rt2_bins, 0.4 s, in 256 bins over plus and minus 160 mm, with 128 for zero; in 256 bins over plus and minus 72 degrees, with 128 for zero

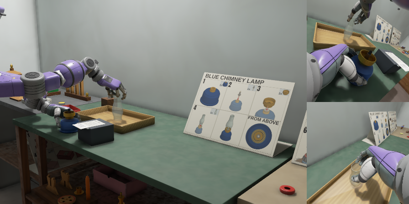R 788 -13 130, 29 41 -86, 82 -57 1, 45, tips 15 17 125, 24 77 126, 7 77 125, -10 41 64. L 543 -97 30, 27 -79 -55, -95 -33 0, 79, tips 15 1 125, 24 -93 125, 5 -94 125, -10 -43 56. Base. Camera 484 -1656 482, 28 93 -22, 96 -29 0

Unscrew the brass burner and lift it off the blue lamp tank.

0 115 114 154 127 129 129 106 128 125 128 128 131 128 128 132 128 128 128 129 128 128 128 128 128 128 84 128 128 128 128 128 128 128 128 128 128 128 128 128 128 128
